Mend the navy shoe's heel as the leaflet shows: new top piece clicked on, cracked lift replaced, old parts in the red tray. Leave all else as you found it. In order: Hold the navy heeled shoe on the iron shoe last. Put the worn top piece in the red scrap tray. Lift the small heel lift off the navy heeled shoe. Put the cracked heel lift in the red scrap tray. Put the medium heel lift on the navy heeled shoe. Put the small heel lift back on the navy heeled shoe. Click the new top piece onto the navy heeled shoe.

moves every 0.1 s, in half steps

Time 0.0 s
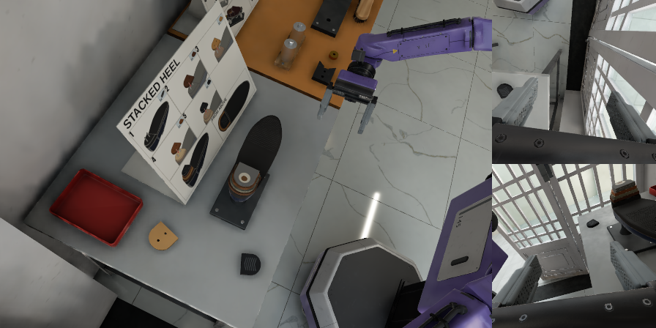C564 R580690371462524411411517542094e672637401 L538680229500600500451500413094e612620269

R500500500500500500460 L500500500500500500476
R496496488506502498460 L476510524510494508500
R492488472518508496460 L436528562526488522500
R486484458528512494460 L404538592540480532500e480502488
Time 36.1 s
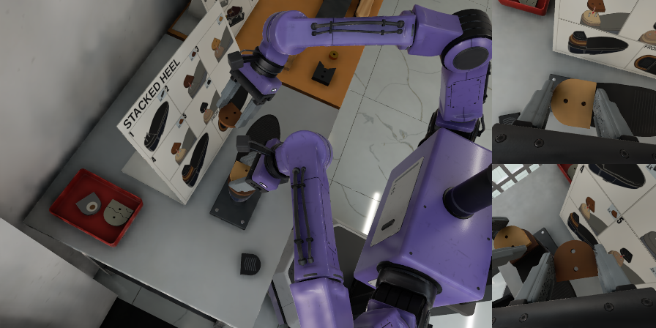C564 R512679365458584465435500576055e618622378 L519691335455588518538500593055e546637241

L500510500
hold
hold
hold
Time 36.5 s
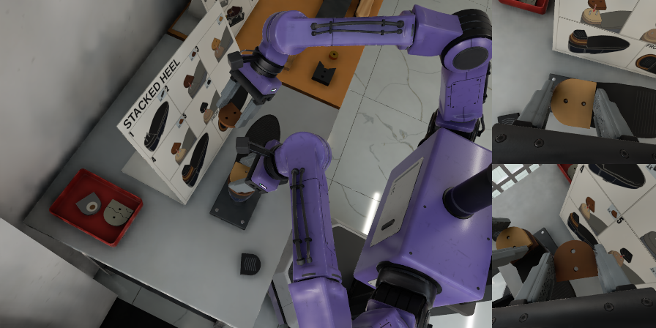C564 R512679365458584465435500576055e618622378 L519692335455588518537500593055e546637241

hold
L502510500
L502518500
L500524500
L500520500500500500517
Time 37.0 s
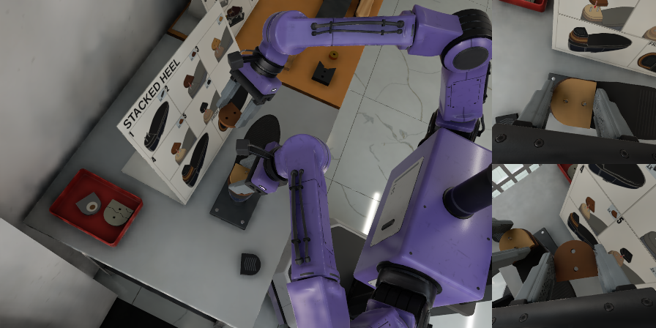C564 R512679365458584465435500576055e618622378 L519694335455588518538500593055e545637241

hold
L500504500
hold
hold
hold
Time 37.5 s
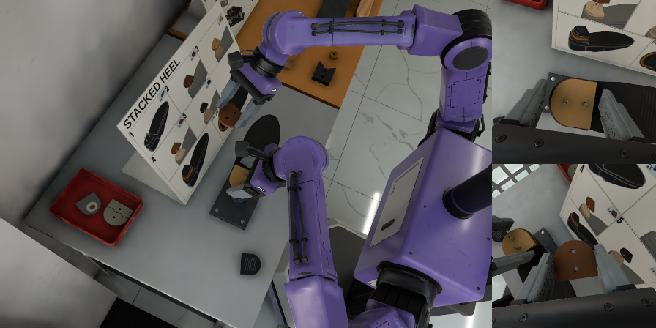C564 R512679365458584465435500576055e618622378 L519696335455588518538500593072e545638241

L500486500
L500472498500498500496
L502458494500492500500
L502452490500482498500
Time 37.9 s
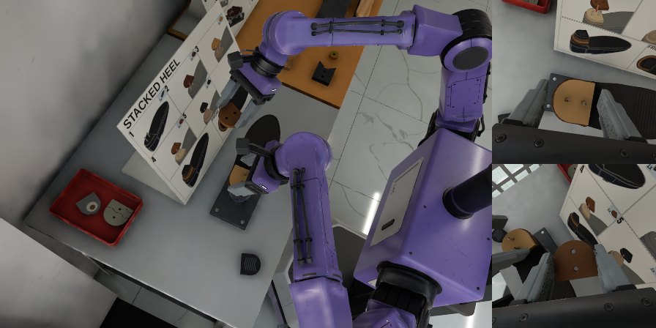C564 R512679365458584465435500576055e618622378 L519691334455588517535500594068e546637241

L503452482500472498500
R502500498500498500500 L503458474498462496500
R515506482500486500500 L503464466498458496500
R529512465502474498500 L505470460498456496500
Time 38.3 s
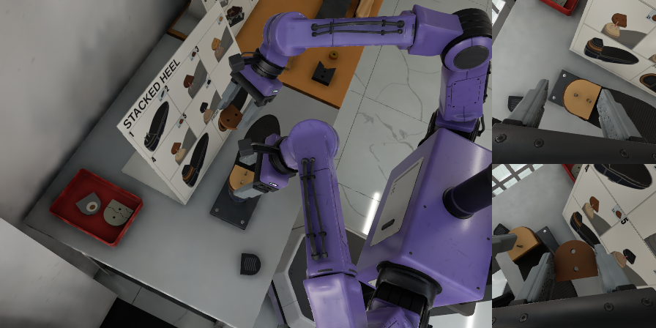C564 R513680363460584463431500572055e618622379 L519683329455589505511500599068e550633242

R540516453502466498500 L508478456500458496500
R542518449502464498500 L508486452500456496500e510496492
R542520449502464498500 L508498450500456494500e498506488
R540522451502464498500 L508506450500456494500e496506488
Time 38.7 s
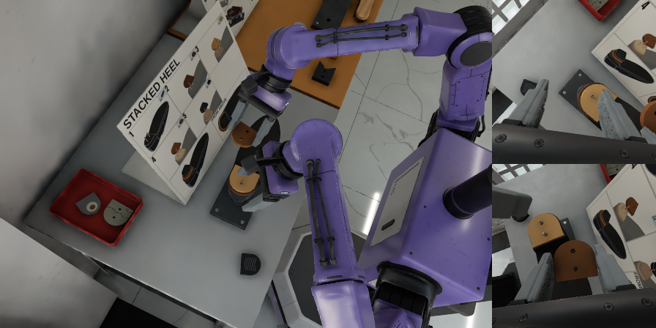C564 R520683355469585457418499557055e619621380 L521681321457590495486499599068e552632240

R540522451500462498500 L508516452500458494500e498504488
R536522455500464498500 L510520454500458496500e502504490
R525516469500476498500 L511526458500456496500
L511530460500456496500
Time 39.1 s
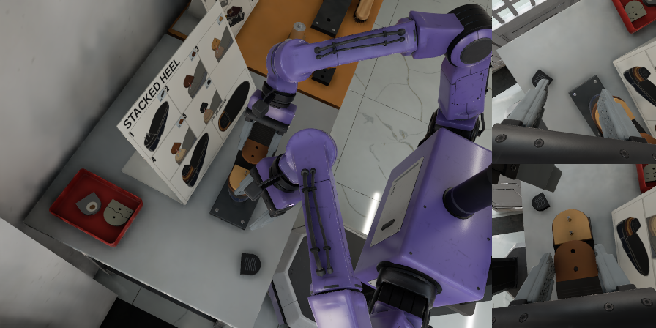C564 R527687346480585452407500537055e619622382 L522685311464592483456499590068e552633238

L509532462500456496500
L509536464502458496500
L509536468502458496500
L511538468502458496500
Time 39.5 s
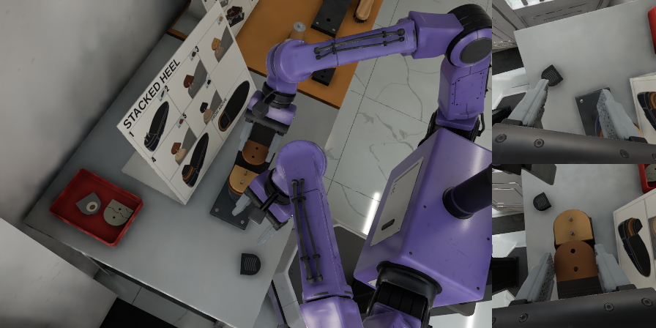C564 R527687346481585452407500537055e619622382 L524692305472593475433500574068e551635236

L511540470502456496500
L511540472504456496500
L511542476504458496500
L511542478504458498500
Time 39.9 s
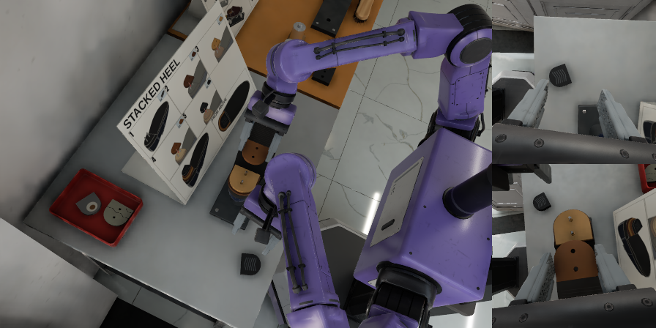C564 R527687346481585452407500537055e619622382 L526700300482594471415500552068e548638233

L511542478504458498500
L511542480504456498500
L511544482504456498500
L510546486504458498500
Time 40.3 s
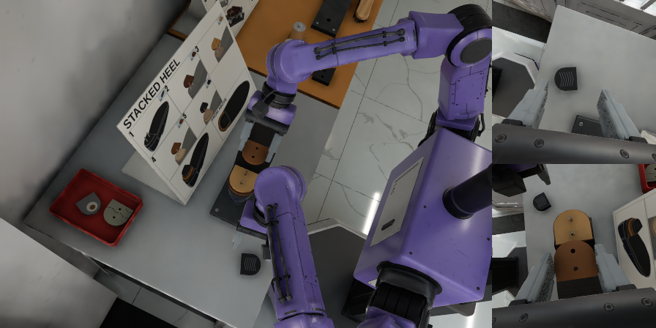C564 R527687346481585452407500537055e619622382 L528708296492595470403499525068e545643231

L510546488504458498500
L510544490504458498500
L510546492504456498500
L510544496504460500500
